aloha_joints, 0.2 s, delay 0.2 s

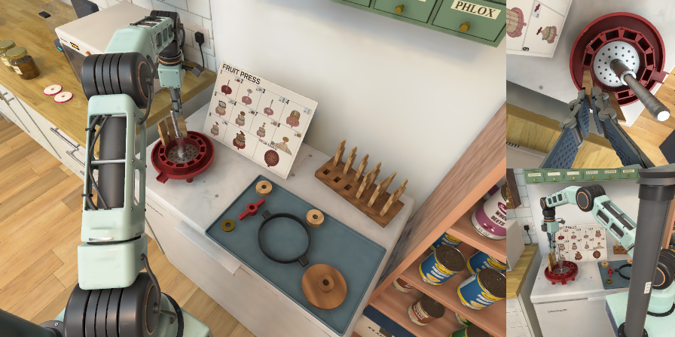R joints -34 52 -4 54 8 74 -94, 570 365 182, -4 6 -100, -83 -55 0, 6. Torso joints 407. Base. Camera 27 -236 815, 55 32 -77, 51 -86 1
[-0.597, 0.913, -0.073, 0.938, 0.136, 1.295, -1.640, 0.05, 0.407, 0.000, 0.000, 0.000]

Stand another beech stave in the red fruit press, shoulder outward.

[-0.596, 0.928, -0.068, 0.967, 0.135, 1.250, -1.642, 0.00, 0.407, 0.000, 0.000, 0.000]
